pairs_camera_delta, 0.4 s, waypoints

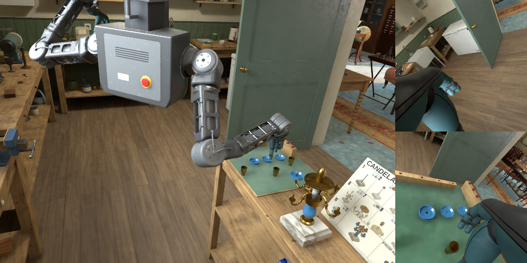R 351 101 1379, -6 90 44, 39 -38 84, 66, tips 15 6 125, 24 87 125, 6 88 125, -10 40 66. L -515 -536 1599, -6 89 46, -43 39 -81, 96, tips 15 12 123, 21 -106 124, 4 -106 125, -13 -107 122. Base. Camera 861, 6 -89 -46

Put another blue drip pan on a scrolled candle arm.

R: position x=-35 y=+17 z=+164 rotation rx=+1.4 ry=+0.8 rz=+0.5 grip=-1 thumb thumb_x=+0 thumb_y=+0 thumb_z=+0 index index_x=+0 index_y=+1 index_z=+0 middle middle_x=+0 middle_y=+0 middle_z=+0 ring ring_x=+0 ring_y=+0 ring_z=-1 | L: position x=+0 y=+0 z=+0 rotation rx=+0.0 ry=+0.0 rz=-0.1 | base forward=+0 left=+0 turn_left=+0.0
